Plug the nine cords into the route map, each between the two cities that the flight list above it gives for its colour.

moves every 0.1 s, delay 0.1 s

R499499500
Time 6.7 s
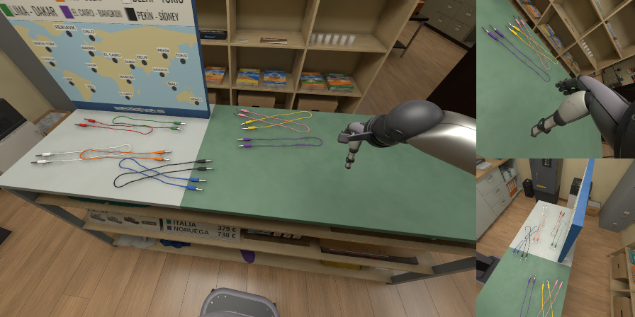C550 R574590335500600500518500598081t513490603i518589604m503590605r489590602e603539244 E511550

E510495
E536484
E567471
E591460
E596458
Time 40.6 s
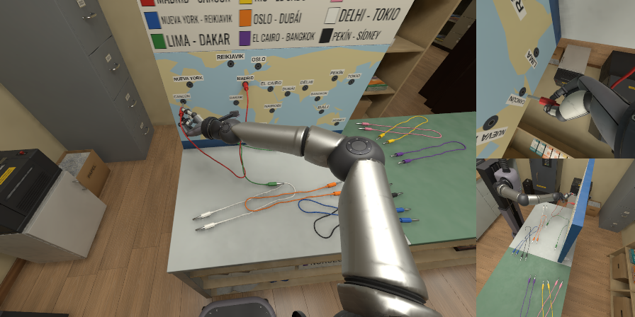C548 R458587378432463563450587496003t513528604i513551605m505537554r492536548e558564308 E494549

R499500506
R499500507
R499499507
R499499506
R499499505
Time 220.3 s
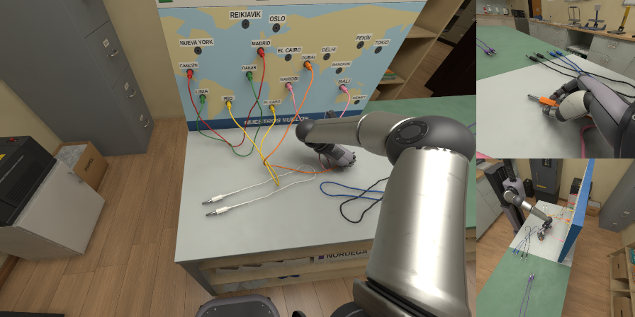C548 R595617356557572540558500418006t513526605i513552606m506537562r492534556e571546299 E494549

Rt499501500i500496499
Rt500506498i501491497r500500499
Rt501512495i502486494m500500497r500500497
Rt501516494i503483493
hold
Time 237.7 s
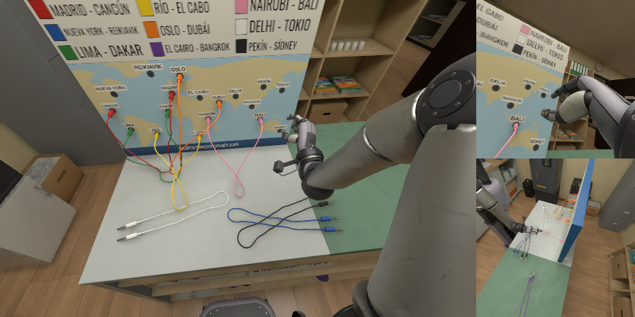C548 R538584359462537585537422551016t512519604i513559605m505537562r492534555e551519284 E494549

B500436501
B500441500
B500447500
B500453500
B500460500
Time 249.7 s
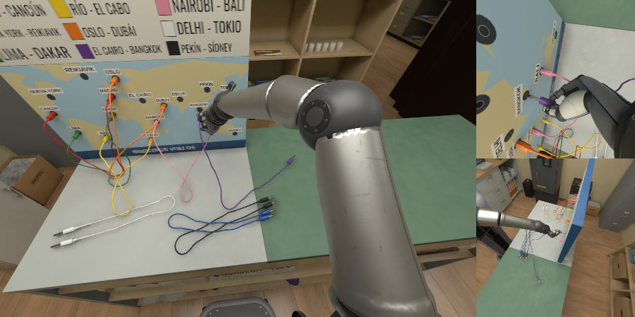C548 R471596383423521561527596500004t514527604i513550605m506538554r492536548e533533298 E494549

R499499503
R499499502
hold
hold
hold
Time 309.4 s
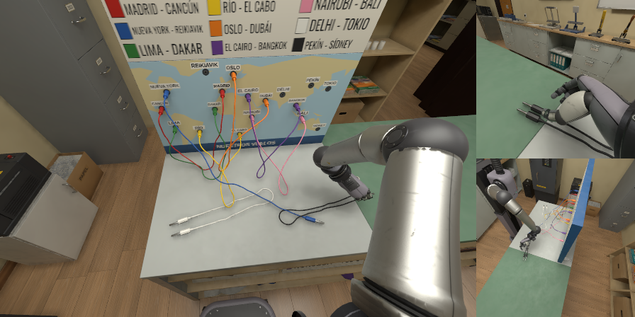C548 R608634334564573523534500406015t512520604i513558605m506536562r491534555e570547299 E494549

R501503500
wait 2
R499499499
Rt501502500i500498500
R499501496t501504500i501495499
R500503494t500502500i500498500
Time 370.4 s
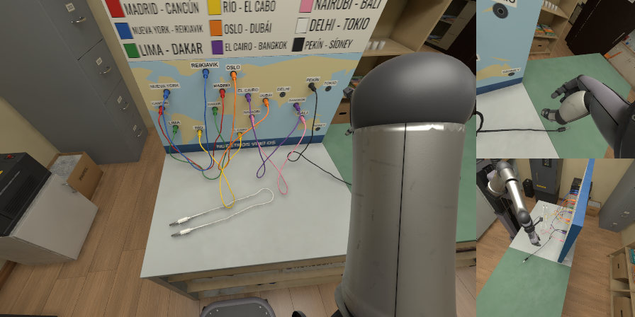C548 R595596367477595521583508555016t512520604i513559605m505537563r491534555e543523291 E494549

R520542474484478469500
R517540476483479468500
R514539478482480468500
R512538480481480469500
R510538481481481469500
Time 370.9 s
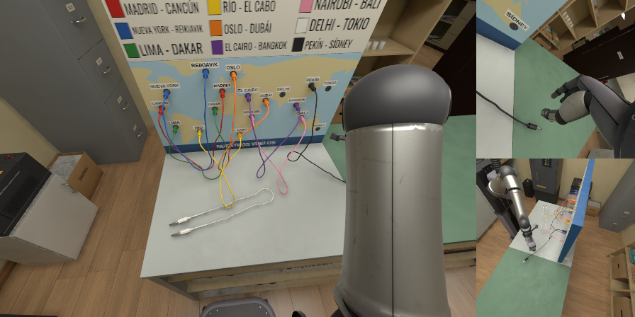C548 R606614356521598496560491579016t512520604i513559605m505537563r491534555e543527294 E494549

R509538483480481470500
R508538484480481470500
R506536487481482473500
R505532490484484477500
R504529492488488484500
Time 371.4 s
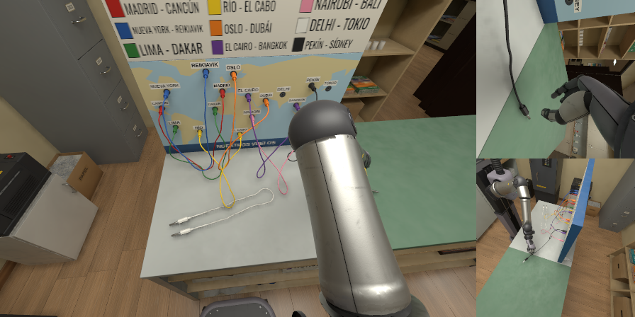C548 R611629349559579482534495594016t512520604i513559605m505537563r491534555e533543303 E494549

R504525494493493490500
R503517495
hold
hold
hold
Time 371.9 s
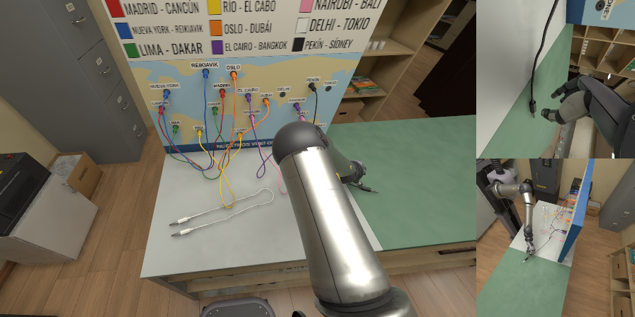C548 R613637347569570481526500596016t512520604i513559605m505537563r491534555e529554307 E494549

hold
R506502498
R513505496
R517510495499499500500
R518515494
R514518495
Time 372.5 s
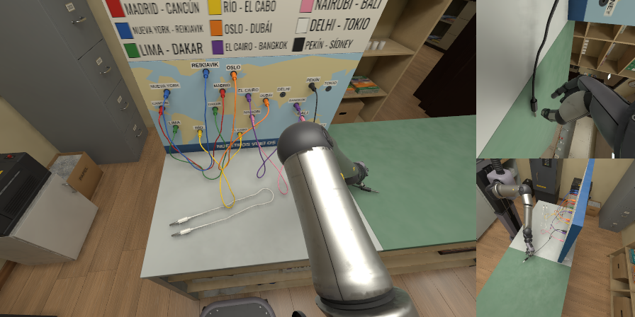C548 R616638347569570481526500597016t512520604i513559605m505537563r491534555e532555308 E494549

R509520497t500501500i500499500
R504519497t501505499i501495499m500500499e510512503
R501516498t500502500i500498500m500499500e508512503
R500510498t500505499i500495499m500500499e506508502
Rt500498500i500501500m500500501e502505501
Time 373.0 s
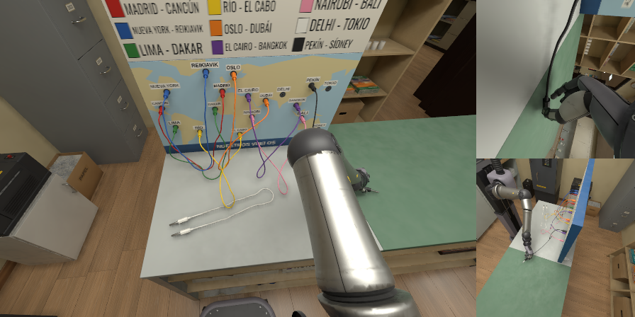C548 R620646345569569481526501597011t513523604i513556605m505537562r491534555e537561309 E494549

Rt500499500i500501500
Rt500501501i500498501
Rt500503501
Rt500504500i500496500
Rt500505500i501493500
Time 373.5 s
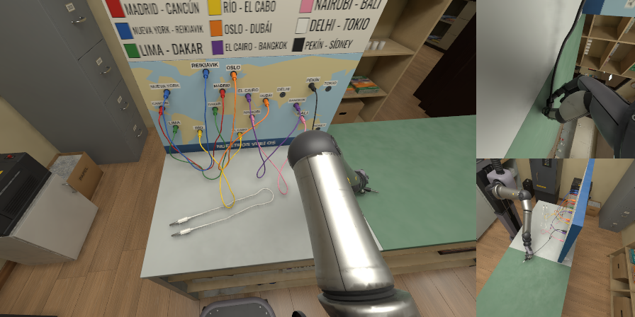C548 R620647345570569481525500597010t513524605i513555606m505537563r491534555e538562310 E494549

Rt500505500
R499500499i501493500
Rt500504499i501494498m500500499
Rt501509496i502488495m500500497r500500498
Rt502515494i503483493
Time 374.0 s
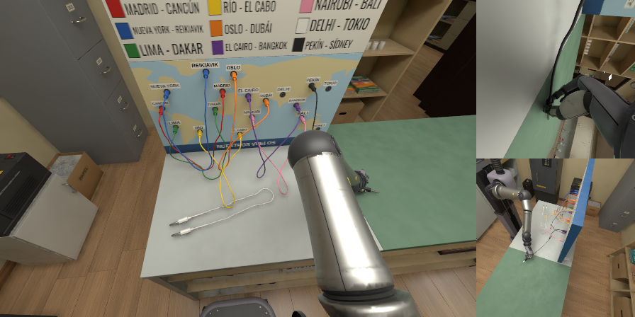C548 R620647346570569482525500597005t513527605i513551607m505537563r491534555e538562310 E494549

Rt502516494m500500497r500500498
Rm500500497r500500498
Rr500500498
Rm500500497r500500498
Rr500500498
hold
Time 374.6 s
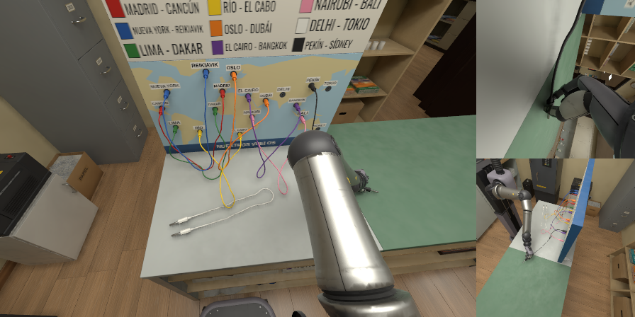C548 R620647346570569482525500597003t513528604i514550606m506537557r491534551e538562310 E494549

Rm500500498r500500498
hold
R499499499m500500498r500501498
R499494499
R499487499m500501498r500501498
R499473499t502513496i502486495
R498462500500498500500t501508498i501491497r500501499
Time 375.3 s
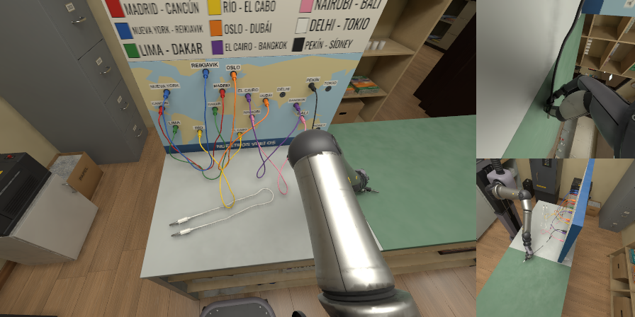C548 R620646345569570481526501597003t513528604i514550606m506537554r491535548e537560309 E494549

R494459502496491497500t501506498i500492497
R490463504491482493500
R487470506487474490500t501507498i501493498m500500501r500500501
R485476508486470489500t501508498i501493498
R483481509485468488500
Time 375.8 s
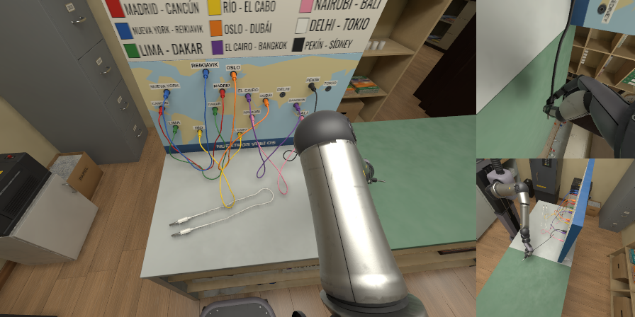C548 R618632347575564487511507599005t513527604i513550605m506538553r491536547e537548306 E494549

R482484510485467488500
R480486511485467488500
R480488512485468488500t501508498i501492497
R480490513486468488500t501510498i502490497
R480492514486468487500t501512497i502489496m500500499r500500499
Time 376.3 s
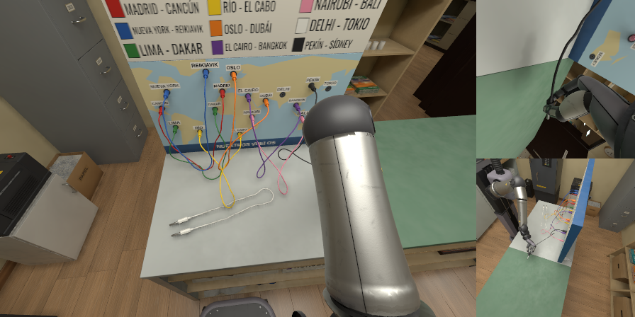C548 R611626352585551511471528591004t513527604i513550606m506538554r491536548e538540303 E494549

R480494515486468487500t501513496i502487496
R480495516485468486500t501514495i502485495
R481496518485468486500t502516495i503484494
R481497519485468486500
R482499521485469485500
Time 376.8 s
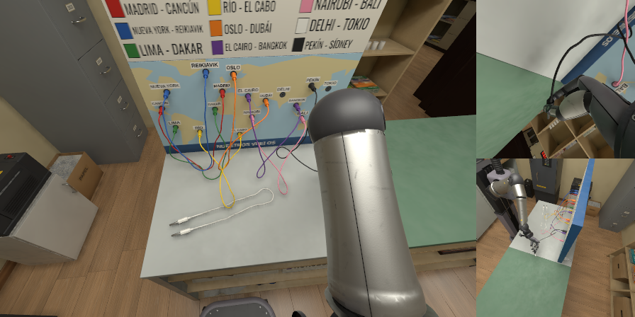C548 R604623359582541539444552564003t513528604i513550606m506538553r491536547e538537301 E494549

R482500522485469485500
R482502525485469485500
R482504529485469485500
R483505533485470484500
R485506537485471484500
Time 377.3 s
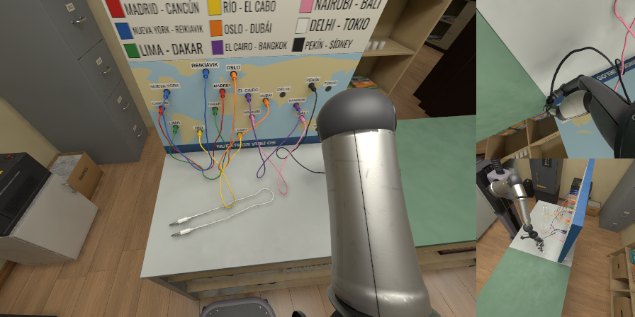C548 R596624370568536564437574524003t513528605i516550606m506538553r491536547e542537301 E494549

R487506539486473485500
R489507539487477487500
R491506534491485491500
R493506528495492495500t503513495i500486494
R495503518t503508497i499491496
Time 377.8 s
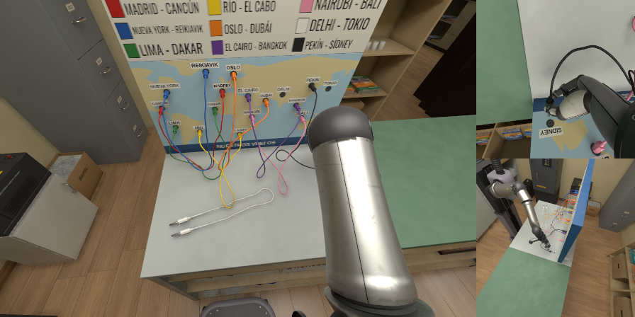C548 R591627385550539578450586490003t513528605i516550606m506538553r491536547e541548306 E494549

R497501510t503507498i499493498
Rm500500501
Rt501508498r500500501
Rt500507498
hold
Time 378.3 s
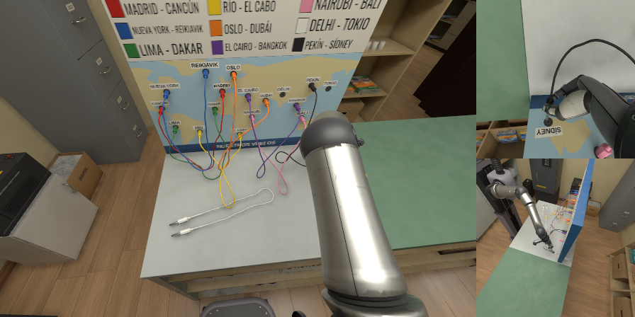C548 R590628390549539578451586487004t515528605i513550606m506538553r491536547e541553308 E494549

hold
R499498500499498500500
R498498502497496500500
R498497503
R498498504497497499500t499507498i501492497
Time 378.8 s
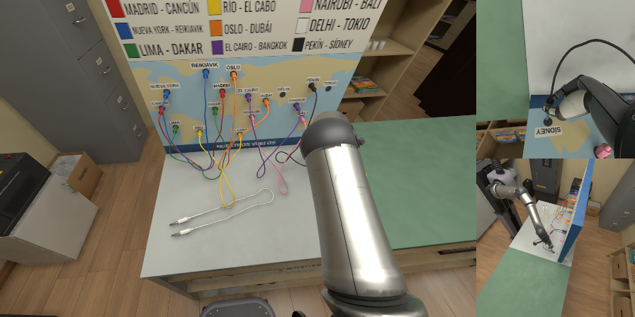C548 R590628391547540579451586486004t515528604i513551606m506538554r491536548e541554308 E494549

R498498505
R498498505
R498499505
R498498505
R498499504
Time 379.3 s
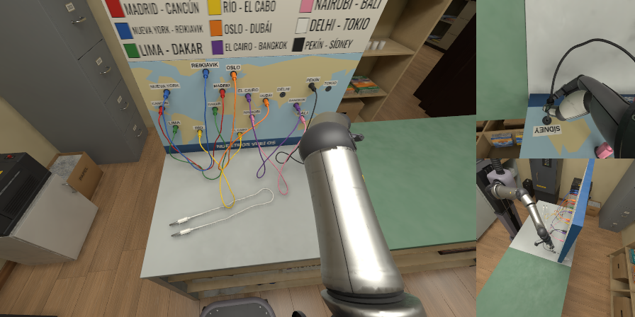C548 R590627393546542579452586482004t514528604i513550606m506538554r491536548e541556309 E494549

R499498504
R499499502
hold
hold
Rt498507498
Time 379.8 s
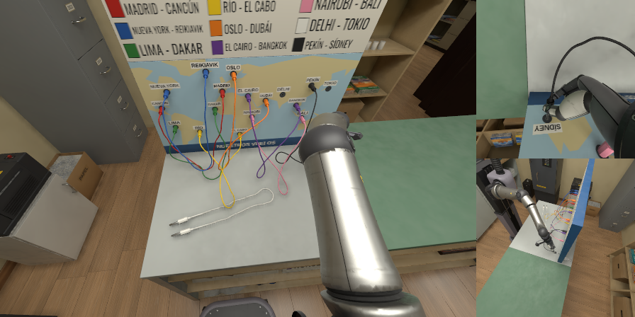C548 R589628394546542579452586482004t514528604i513550606m506538554r491536548e542558309 E494549

hold
hold
R499499500
R499499501
R499499501
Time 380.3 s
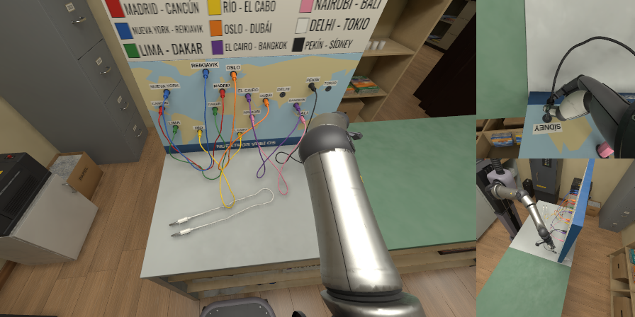C548 R589628395546542579452586482004t513528604i513550606m506538554r491536548e542558309 E494549

hold
hold
hold
R499498500t499511496i502488496
Rt499512496i502486495
R500498500m500500499r500500499
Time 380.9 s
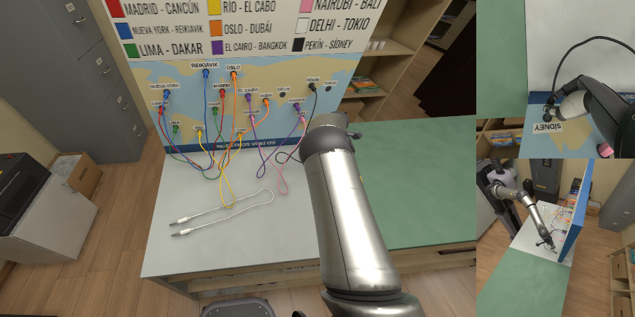C548 R589627395546542579452586482004t513528604i513550606m506538554r491536548e542559309 E494549

R499498500t500512496
R499498502
R498499504
R498499506
R498499507
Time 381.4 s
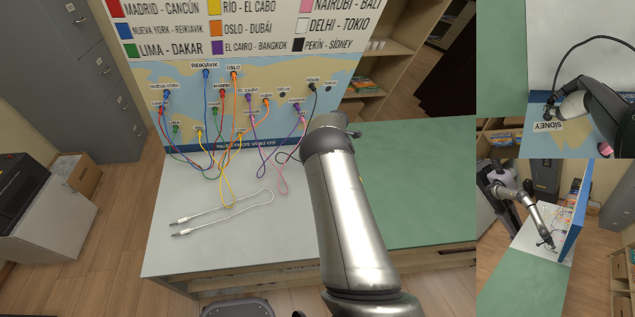C548 R589627396546542579452586482003t513528604i513550605m506538553r491536547e542559309 E494549

Rt500515495i503484494
Rt499517493i503481492
Rt500520492i504478491
Rt500522491i501476489
Rt501524489i497475486
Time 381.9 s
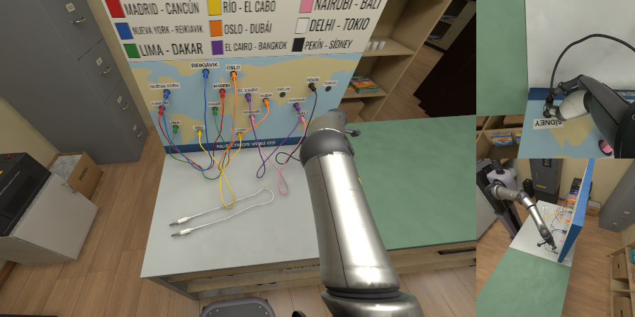C548 R589627398546541579452586482002t513529604i519550606m506538553r491536547e543561310 E494549

Rt503525489i502472485
hold
Ri505473486
Rt504528487i505472484
R498499501t505529486i506470483
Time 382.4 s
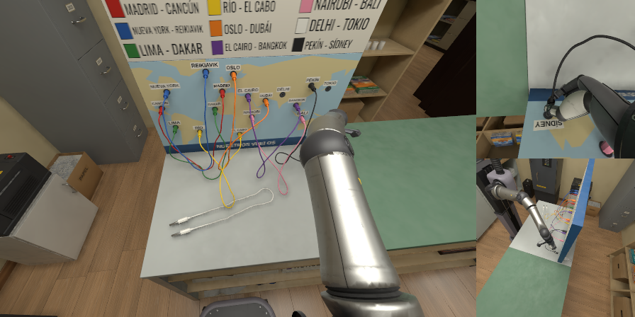C548 R589627398546542579452586482002t512529604i514549606m506538553r491536547e543562310 E494549

Rt505529485
hold
R498498502
R498498505
R497498508
